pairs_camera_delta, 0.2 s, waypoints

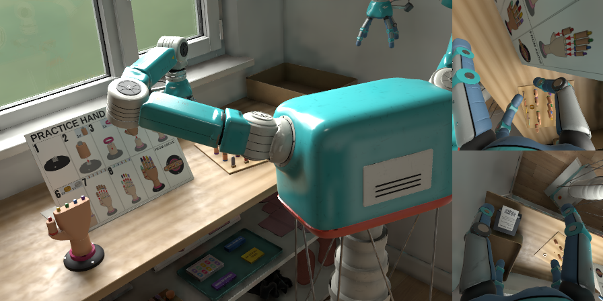R 497 -365 1660, 7 89 46, -93 22 -28, 126, tips 0 -73 123, 72 0 123, 0 72 123, -72 0 123. L -134 -93 1500, 7 89 46, -91 -13 39, 29, tips 0 22 123, 96 0 109, 0 -21 123, -96 0 108. Base. Camera 797, -7 -89 -46

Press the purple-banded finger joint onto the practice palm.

R: position x=+0 y=+0 z=+0 | L: position x=+29 y=-19 z=+39 rotation rx=+1.0 ry=+12.6 rz=+6.7 grip=+1 thumb thumb_x=+0 thumb_y=+0 thumb_z=+0 index index_x=+0 index_y=+0 index_z=+0 middle middle_x=+0 middle_y=+1 middle_z=+0 ring ring_x=+0 ring_y=+0 ring_z=+0
